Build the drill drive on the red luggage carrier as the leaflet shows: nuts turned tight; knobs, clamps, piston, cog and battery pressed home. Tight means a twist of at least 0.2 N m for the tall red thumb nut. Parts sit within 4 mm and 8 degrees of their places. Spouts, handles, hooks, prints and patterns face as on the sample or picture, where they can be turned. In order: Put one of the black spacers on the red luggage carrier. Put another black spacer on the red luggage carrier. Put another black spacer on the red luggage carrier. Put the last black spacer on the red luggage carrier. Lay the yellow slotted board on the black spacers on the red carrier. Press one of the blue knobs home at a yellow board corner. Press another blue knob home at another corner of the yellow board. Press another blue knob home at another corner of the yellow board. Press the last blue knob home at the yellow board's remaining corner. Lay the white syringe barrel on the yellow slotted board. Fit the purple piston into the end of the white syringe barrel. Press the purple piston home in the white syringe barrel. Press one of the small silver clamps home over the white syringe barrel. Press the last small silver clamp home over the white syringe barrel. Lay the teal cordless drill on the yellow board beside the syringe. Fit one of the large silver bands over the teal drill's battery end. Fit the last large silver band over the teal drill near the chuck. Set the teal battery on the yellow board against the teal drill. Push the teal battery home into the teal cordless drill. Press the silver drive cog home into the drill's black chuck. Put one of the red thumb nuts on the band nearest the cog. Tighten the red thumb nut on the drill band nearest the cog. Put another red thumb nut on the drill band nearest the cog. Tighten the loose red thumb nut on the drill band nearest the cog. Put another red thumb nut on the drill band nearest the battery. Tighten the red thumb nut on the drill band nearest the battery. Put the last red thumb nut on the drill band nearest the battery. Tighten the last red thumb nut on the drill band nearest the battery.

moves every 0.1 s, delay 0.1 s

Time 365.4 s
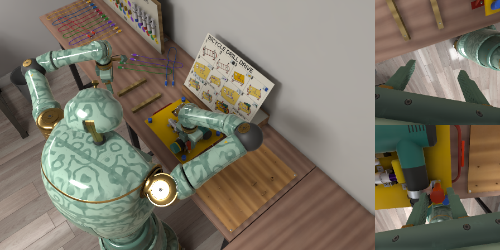C555 R505803434500600500572500430036e552716389 L416782501501600500512500401081e345741487

hold
hold
R500491499
R503482500500499500500
R515479503501495501500
R527481506501489501500
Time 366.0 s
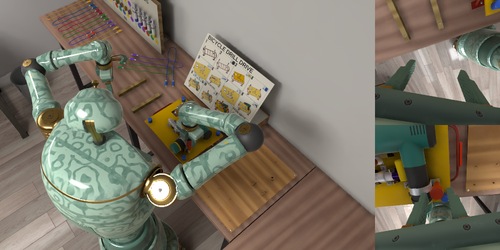C555 R506798434500600500573500431036e552713387 L416782501501600500512500401081e345741487

R535490508501485501500
R538499509502482501500
R538504509503481501500
R539506509503481501500
R539507509503481500500
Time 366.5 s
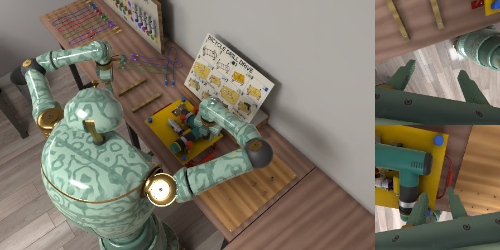C555 R526795439497600503590504457036e558719375 L416782501501600500512500401081e345741487

R538507509503481500500
R538507509504480500500
R537507509504481500500
R538507509504481500500
R538507509504481500500
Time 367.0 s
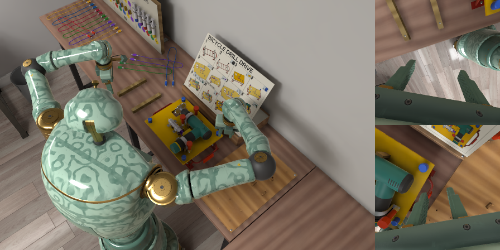C555 R546799444494600507599507491036e562729370 L416782500501600500512500401081e345741487

R538507509504481499500
R537507509504481499500
R537506509504481499500
R538506510504481499500
R537507510505481498500
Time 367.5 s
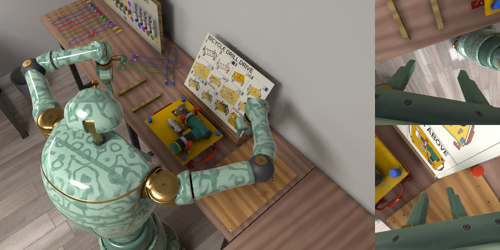C555 R567803449490599511596506527036e562736371 L416782500501600500512500401081e345741487

R537507510505481498500
R537506510505481498500
R534505509505482498500
R526504507504486498500
R517503505502491499500
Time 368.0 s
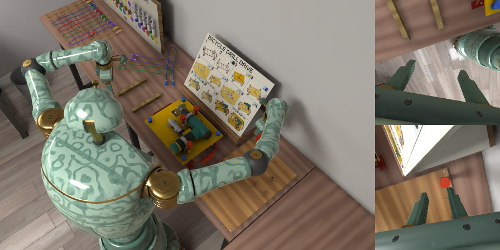C555 R587807453487598515581502558036e560743380 L416782501501600500512500401081e345741487

R508501503501496499500
hold
hold
hold
hold
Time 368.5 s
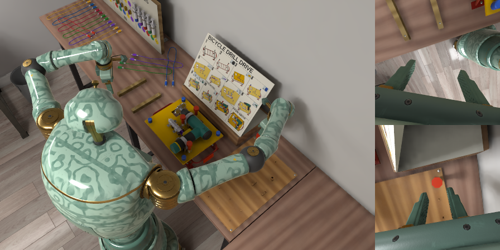C555 R590807454487598516578500562036e558745385 L416782500501600500512500401081e345741487

hold
R500499500
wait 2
R499502501500502500500
R498507502500505500500
R496515503500509500500
R495521504500511500500
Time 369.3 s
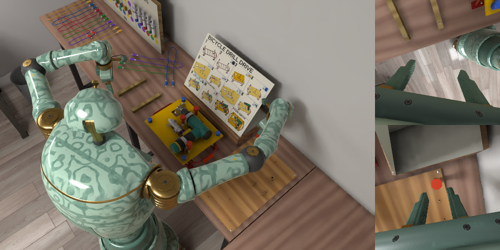C555 R589809455488598517581500558036e558745385 L416782501501600500512500401081e345741487

R495524504500510500500
R496523504501507500500
R497517503501504500500
R499510502
R500504501
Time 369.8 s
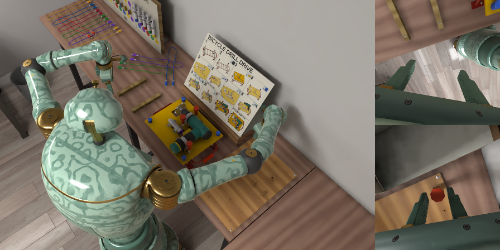C555 R587821457490598518588500547036e557751385 L416782501501600500512500401081e345741487

hold
hold
R499500499500500500480
hold
R500499500
hold
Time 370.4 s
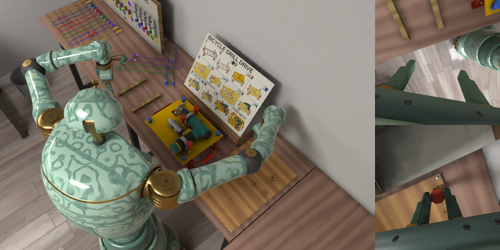C555 R587822457490598519589500546026e557751386 L416782501501600500512500401081e345741487

hold
hold
R500494499
R500487499
R500476499500498500500e504485498
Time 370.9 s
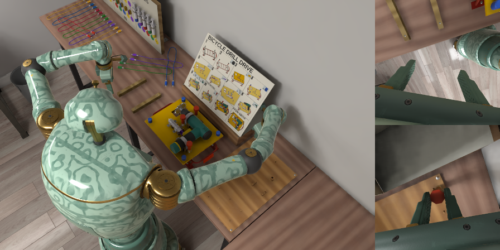C555 R587821457490598518588500547026e557751386 L416782501501600500512500401081e345741487

R499468500499495499500
R499464499499489498500
R499462499499484497500
R500462499499482497500
R499463499498481497500
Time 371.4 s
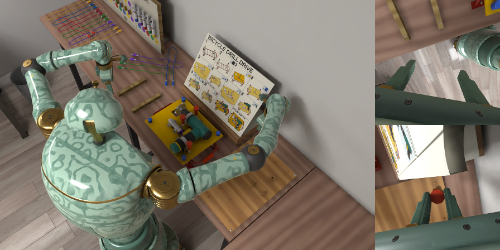C555 R587804457491598516580498559026e558743385 L416782501501600500512500401081e345741487

R498463499498481498500
R496463499498481498500
R491465497499481498500
R484468495499481498500e501482494
R476476494498481498500
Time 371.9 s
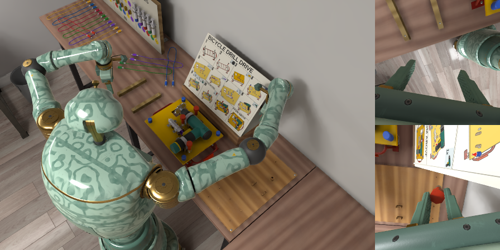C555 R584783456491599510551496586026e557735386 L416782501501600500512500401081e345741487

R469484493498480498500
R464494493498481499500
R463500492498481500500
R463503492498481500500
R463504492499481500500
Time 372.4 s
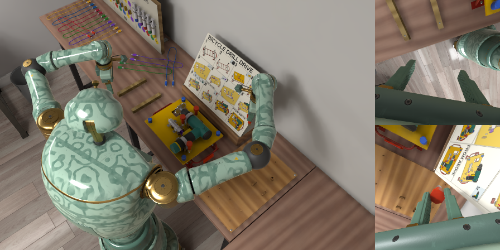C555 R567778453492600503517498598026e559730380 L416782501501600500512500401081e345741487

R462505492498481501500
R463505492498481501500
R463505493498480501500
R463505493498480501500
R462505493498481501500
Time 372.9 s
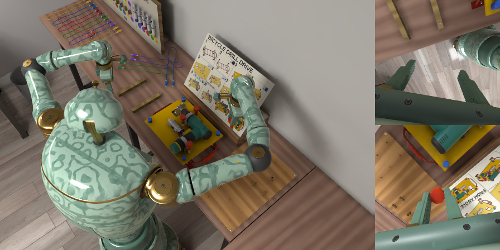C555 R548780449492600497481501598026e560731378 L416782501501600500512500401081e345741487

R463505494499481501500e498500506
R463505496499481502500e496498511
R463506497498481502500e495501514
R464506498498481502500
R463505500498481502500
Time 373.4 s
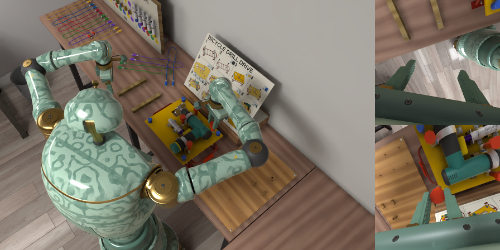C555 R528784447492599491447503585026e558731383 L416782501501600500512500401081e345741487

R463506501498481502500
R464506503499481502500
R464507504499481503500
R464508504498481503500
R464509503498481503500
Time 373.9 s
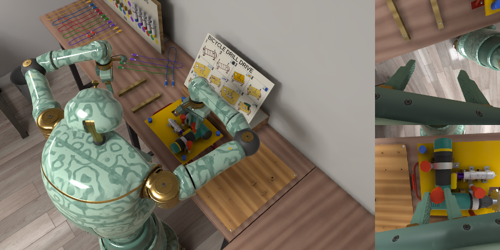C555 R508787448493599485420503560026e553734394 L416782501501600500512500401081e345741487

R466510503499482503500
R472514503499486503500
R478518502499489503500
R487517501
R495513501
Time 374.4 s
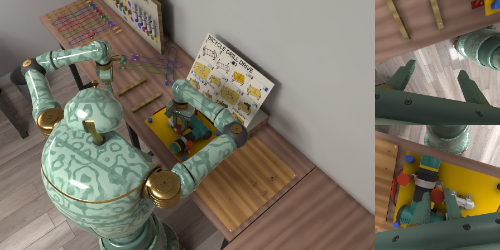C555 R493795450493598480407500537026e545740406 L416782501501600500512500401081e345741487

R499507500
hold
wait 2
R500500499
R500501497501499499500
R500502497
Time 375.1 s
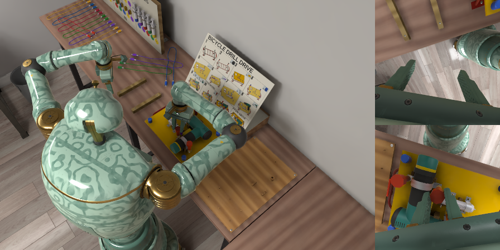C555 R492798450492598480407500537026e545743406 L416782501501600500512500401081e345741487

R500502498
R500503499
R500505500
R500506500
R500505499
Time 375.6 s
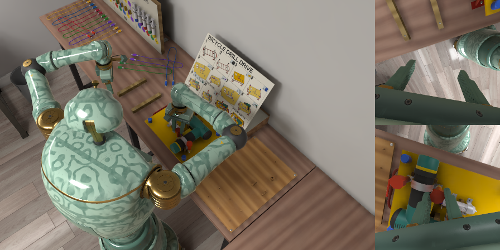C555 R492799449493598481407501536026e545745406 L416782501501600500512500401081e345741487

R500505499
R499505500
R500499499
hold
hold
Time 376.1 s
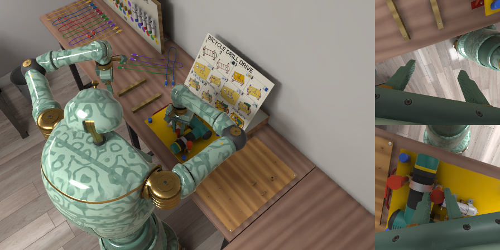C555 R493801449493598481407500536026e545746406 L416782500501600500512500401081e345741487

hold
hold
hold
R499499499500500500510
R499499499500500500509
hold
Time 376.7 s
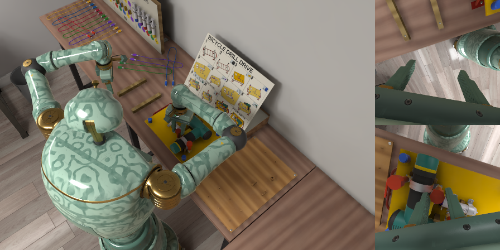C555 R492801449493598481407500536036e545746406 L416782501501600500512500401081e345741487

hold
R500500500
R500500500502500499500
R500500500506500498500
R500501500510500496500
R500501499512500496500
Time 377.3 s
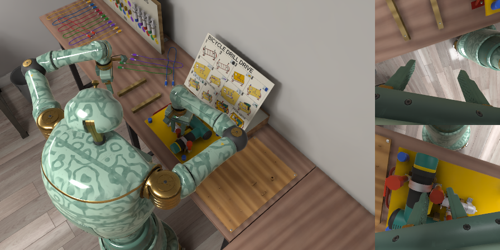C555 R492801450495599487407500536035e546746405 L416782501501600500512500401081e345741487

R500500499510500496500
R500500500507500497500
hold
hold
R500499500500500500482
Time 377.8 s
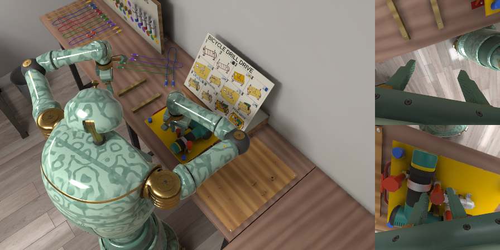C555 R492802450501600500407500536035e548747403 L416782501501600500512500401081e345741487

hold
hold
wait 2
R499499499500514500500
R499500499500536500500
R499500499500550500500
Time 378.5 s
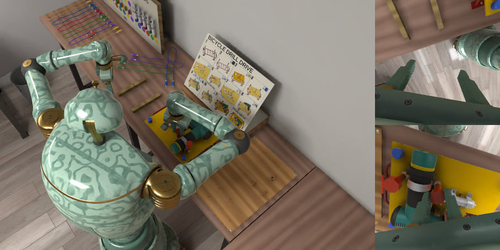C555 R493802450501600500410500543026e548746403 L416782501501600500512500401081e345741487

R499500499500553500500
R500499499500554500500
R500500499500554500500
R500499499500555500500
R500499499500554500500
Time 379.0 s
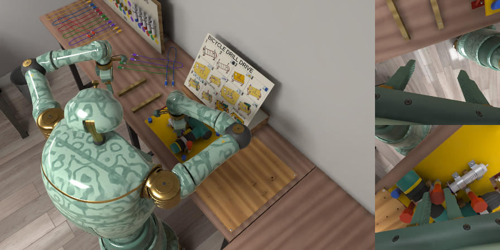C555 R492802450500600500485500599026e547737403 L416782501501600500512500401081e345741487

R500499499500554500500
R500499499500554500500
R499499499500555500500
R499499499500554500500
R499499498500554500500
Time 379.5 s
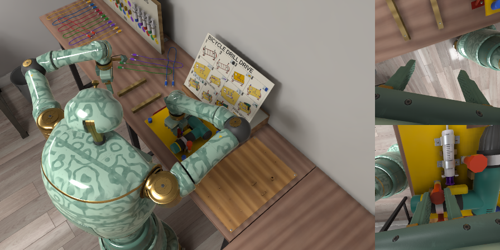C555 R492802450500600500577500564026e545727404 L416782501501600500512500401081e345741487

R499499498500554500500
R499499498500554500500e494485501
R499499498499555500500
R499499498499554500500
R499499498500554500500
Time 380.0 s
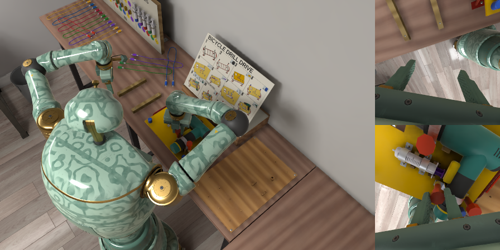C555 R493802450500600501595500469026e542719405 L416782501501600500512500401081e345741487

R499499498500554500500
R498499498499554500500
R498499499499555500500
R498499499500554500500
R498499499500539500500
